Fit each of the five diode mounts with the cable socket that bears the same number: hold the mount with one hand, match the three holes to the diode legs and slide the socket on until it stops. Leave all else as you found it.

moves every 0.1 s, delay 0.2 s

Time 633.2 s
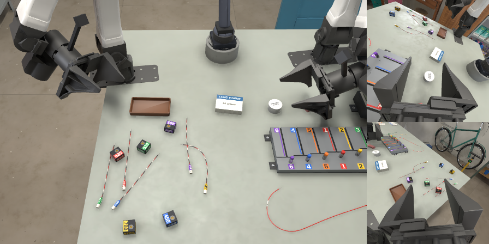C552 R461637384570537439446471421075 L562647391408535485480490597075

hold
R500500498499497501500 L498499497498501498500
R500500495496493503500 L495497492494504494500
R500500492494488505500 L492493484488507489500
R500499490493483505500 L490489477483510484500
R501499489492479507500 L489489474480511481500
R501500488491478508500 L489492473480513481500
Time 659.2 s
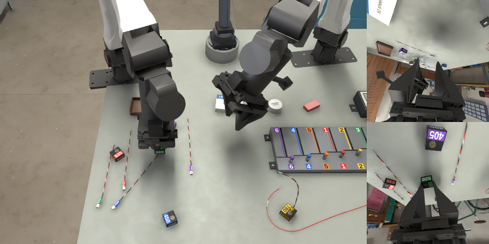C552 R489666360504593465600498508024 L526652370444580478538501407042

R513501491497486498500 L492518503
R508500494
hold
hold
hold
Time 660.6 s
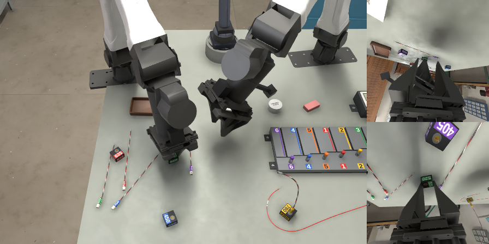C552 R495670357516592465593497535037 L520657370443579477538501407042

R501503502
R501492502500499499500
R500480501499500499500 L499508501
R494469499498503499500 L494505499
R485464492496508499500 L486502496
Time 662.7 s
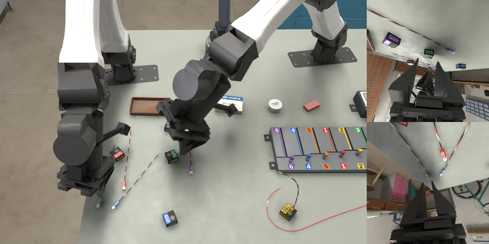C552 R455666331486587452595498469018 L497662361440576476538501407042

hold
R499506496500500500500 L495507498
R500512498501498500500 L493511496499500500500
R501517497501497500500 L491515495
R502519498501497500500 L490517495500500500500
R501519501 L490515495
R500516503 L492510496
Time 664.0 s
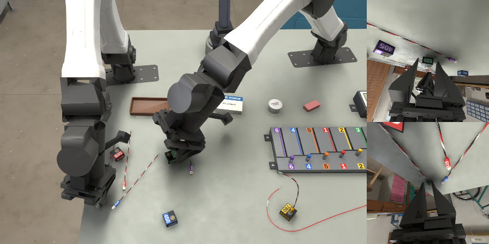C552 R455672329487587453596499472018 L494668360441577477538501407042

hold
R502509506 L497501499
R502499503501499499500 L499490499499500501500
R502486500499499499500 L501477496497501502500
R501472499498501497500 L499460485492505505500
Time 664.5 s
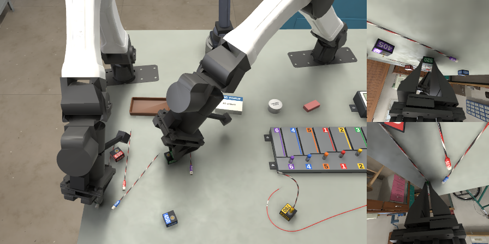C552 R455672329487587452596499472006 L494668360440577476538501407024

R504458496496504493500 L496445472485508509500
R509447494493510485500 L494440457476512513500
R515444494491514477500 L494445449471515515500
R521446497491517470500 L492458446468516514500
R524449498493519466500 L492471448468515512500
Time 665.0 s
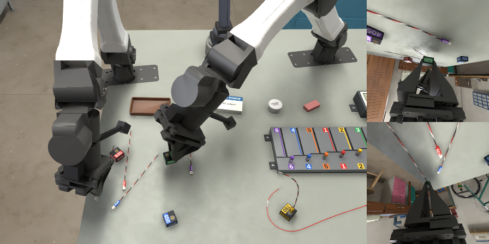C552 R456661330492587452594490466006 L494658352434570472529490405024

R525453499497518464500 L490476449466513511500
R524456499499517464500 L489480449465512511500
R523459499502516464500 L491487459471509509500
R523461499504515463500 L493492469479506507500
R522473496507514465500 L496495481488503504500
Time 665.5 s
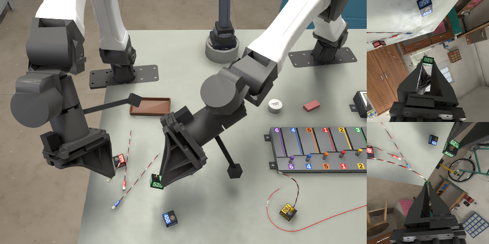C552 R468641329524580445560444444006 L490641326415534460515442420024

R521487493509513469500
R524502491507509479500 L498493495
R526515491506504490500
R525519493504501496500
R519516496 L498494496497501502500
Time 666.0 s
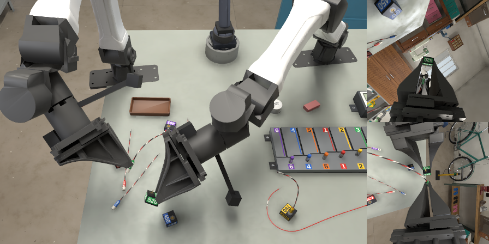C552 R479630327550567445512432428006 L489640319412524459514430430024

R510511498
hold
hold
hold
hold
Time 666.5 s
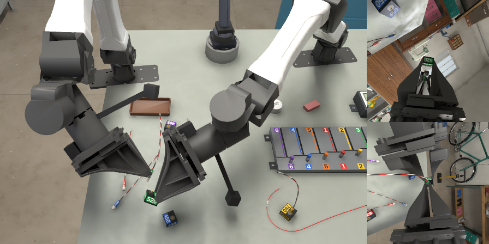C552 R486634325552566446509433427006 L489640319412523459514430430024

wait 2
R501504499501500500500 L495491499496503503500
R500502499500500499500 L492487502495506504500
R501499499 L492486503494506504500
R502497500500499499500 L492487504494506504500
L495488501495504503500
R502496500499499499500 L495491502496503502500
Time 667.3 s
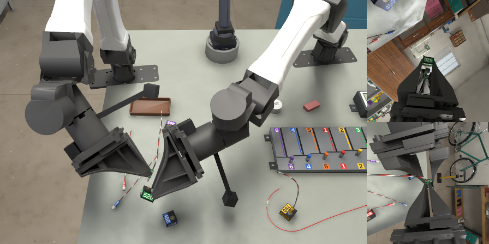C552 R486634325553566446509433427006 L487637320409520463512428431024

L498492500
R501496499
hold
R502496499499499499500
hold
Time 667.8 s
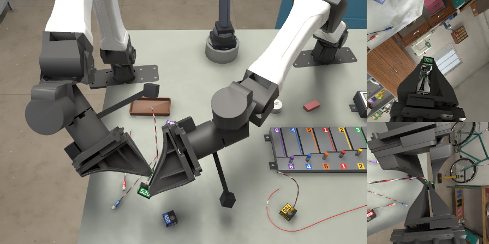C552 R486634325553566446509433426006 L486636321408518465511427433024

hold
hold
hold
hold
hold
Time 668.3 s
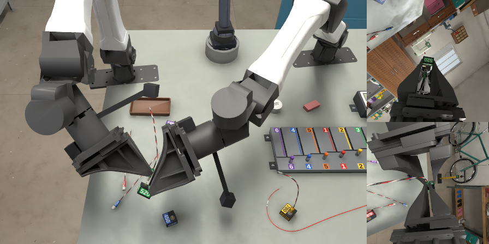C552 R486634325553566446509433426006 L486636321408518465511427433024

R499498499498499501500 L498493501495502501500
R498499499497498503500 L498493501494503500500
R499500499 L498495501495503500500
R498500498498499503500 L497495503496503500500
R495501496498501503500 L497490502496503501500
R492503495499503504500 L496486503496503502500
R492503494500504503500 L496485504498503503500
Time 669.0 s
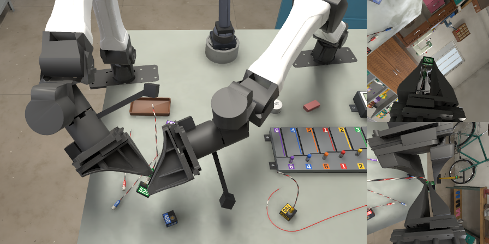C552 R486634326553566446512432428006 L485635321407517467509424435024

R492504493500505502500 L496483505499502504500
R492505493499503504500 L495481505496503504500
R491506494497501506500 L495478504493504503500
R489506493498503506500 L495476505
R489507492500506504500 L494474506495504505500
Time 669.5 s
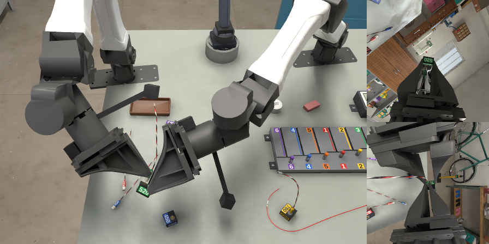C552 R485635325551567446512432428006 L485635322407517467509424435024

R489507491
hold
R489507492500506504500
hold
hold
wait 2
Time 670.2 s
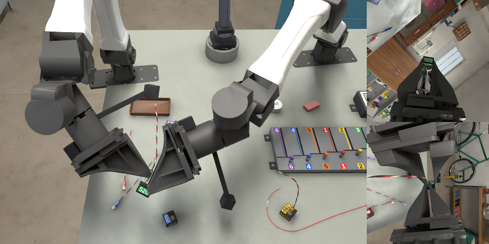C552 R485635325551567445512432428006 L485635321407517468508423436024

R488506489500506502500 L494475503497502506500
R486506486499507501500 L494474501498501507500
R479509481499510503500 L491464503496502509500
R472513477499512507500 L488453508493505511500
R463519475499515511500 L486442513490508512500
R456524473498517514500 L484431516487510513500
R457524474499517514500 L484431517487510513500
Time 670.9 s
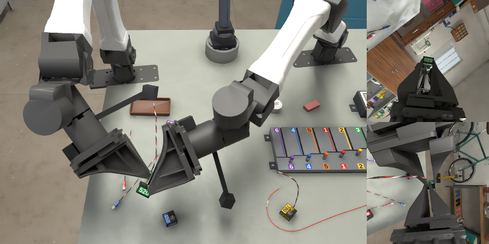C552 R485634324551565444509432428006 L485634321407515466512425434024

R457524474 L483431517
hold
R459523475499516513500 L484433516
R470517480499512509500 L487449511490507510500
R480511485499508506500 L490465506493505507500
R482510486499507505500 L491467505494504506500
L490467505
hold
L491468505
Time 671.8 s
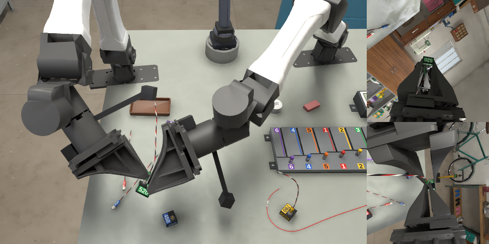C552 R484634323551565444508431428006 L485634321407515466512426434024

hold
hold
R495502494499502501500 L497489501498501503500
R506495501499498498500 L502505497501499499500
R506495501499497498500 L501506498501499499500
R503496500 L499503500
R501498498499500500500 L499499500500500500500
R500499497499501500500 L499495500499500501500
R497499497499501501500 L499495500499500501500
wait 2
R499499497499501501510
R499499497499501501505
R497498498
R494490502498500500500
R493483509
R490481521499499503500 L499494500
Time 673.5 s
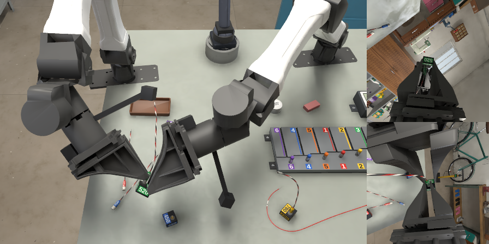C552 R485634323552565444509431428011 L485634321407516466512426434024

R492485532501498508500 L501494500501499501500
R502494545503495516500 L508494499506495501500
R512507556505493523500 L517494498512490500500
R516521561506490527500 L527490497520483500500
R514532560506487529500 L535484495526477501500
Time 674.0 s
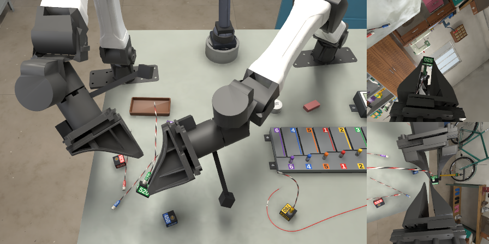C552 R482629334547571447517434427011 L486634320408516464514428432024

R510538558506484531500 L541487493528472502500
R509539557505481531517 L542493492528470503500
R508539553505478531500 L541501493526469503500
R508540548504476530531 L539506494523469503500
R506540542503475529500 L538511494521468502500
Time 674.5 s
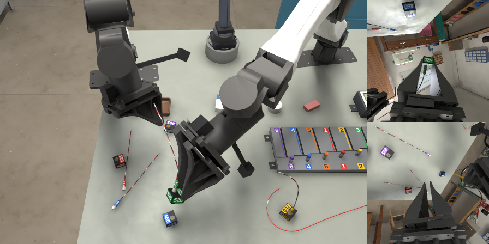C552 R489643362518590460561458433011 L502639319426539445543464417024

R503540536502476526500 L537512493519467502500
R501533528502480521500 L539516492517465503500
R500523519501486515500 L543526492517463502500
R499512509500492509500 L547538495517461500500
R498507504 L546543496516461499500
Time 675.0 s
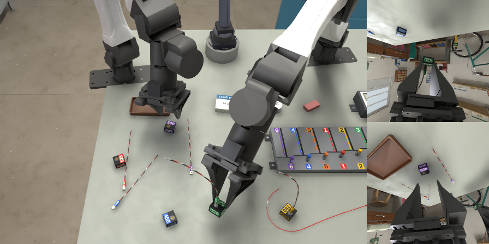C552 R493660380493593464593493463042 L520648318459561432583494444024

L539539498513467498500
L530532497509473498500
L519526497505483499500
L511522497502491499500
L506517498
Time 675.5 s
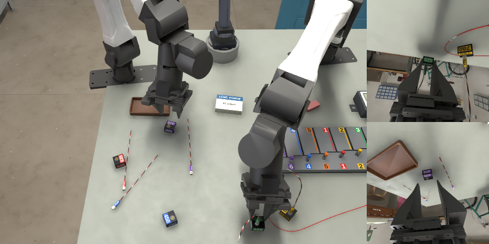C552 R493662382489592463595499468042 L540665317498577436600500497024

L505515499500497499518
L505514500501498499500
L505512500
hold
hold
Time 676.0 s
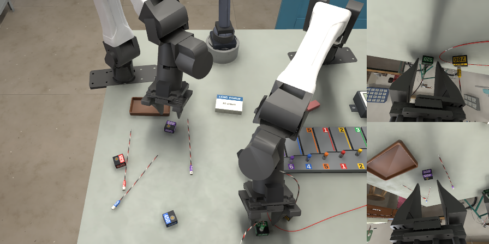C552 R493662382489592463595499468042 L542669317502577437600500504042

hold
hold
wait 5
R496509498500500502500
R495515494500501502500
R495519494501501501500
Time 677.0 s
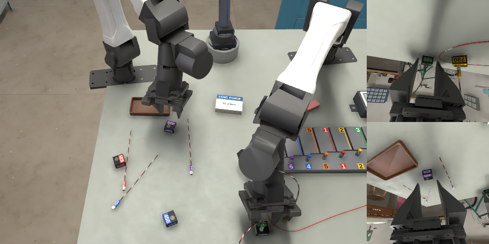C552 R493662382489592463595499468042 L542669317502577437600500504042

R496520494
R498518496501501500500
R499515498501500500460
R499509499501500500460
R499506501501499500472
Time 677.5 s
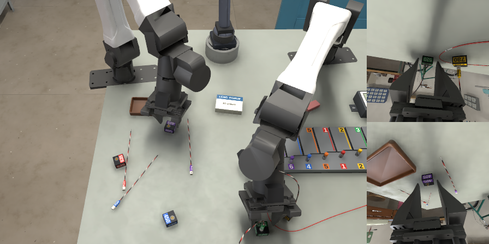C552 R492669380488592464594499466042 L542669317502577437600500504042

hold
R499504501 L503507501
R502495502501499499500 L499497505500500500500
R504485504501497499500 L496485511500501501500
R507472508502490499500 L496473522501505501500
R511462512502483498500 L494462532502512501500
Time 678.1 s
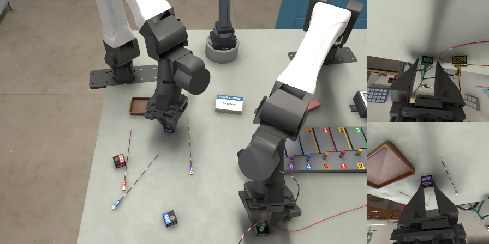C552 R492670380488592464594499467024 L541669317502577437600500504042

R514462518503472497500 L494458543503521500500
R514469524504464498500 L495461550504529499500
R513483528505458499500 L496471554505533499500
R512495529504457500500 L497481555505535500500
R511501528502458499500 L499490562504539501500
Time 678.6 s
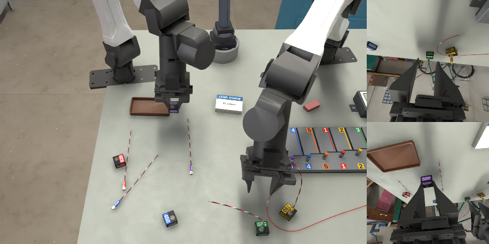C552 R496657387500595468600500501024 L539657333487581442598500479042

R510503527502459499500 L500493567502541503500
R509503526501459498500 L498492566500540505500
R510503525500458497500 L497491561497538507500
R510504527499456496500 L496496557495537509500
R511506526498456496500 L497501554494534510500
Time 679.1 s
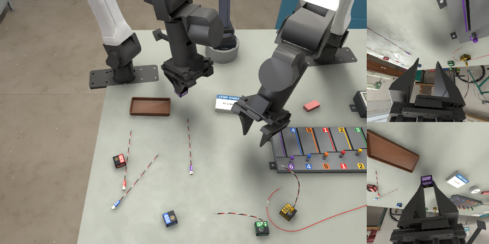C552 R501656400520596479576498565024 L538652362455583467566505425042

R511515524498459496500 L497506549493531510500
R510524521498463496500 L497507544492527510500
R508527516499469496500 L497506533493520509500
R507524512499477497500 L497503521495513507500
R505515507500487499500 L497500510497507505500
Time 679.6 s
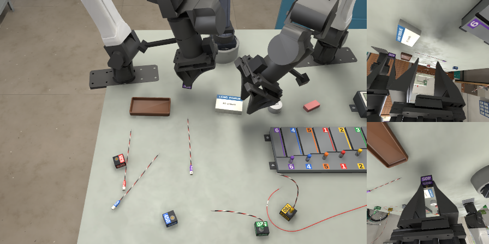C552 R505662412533594496516498599024 L537654387432573491516503401042

R502508504 L498499505498504503500
hold
hold
hold
hold
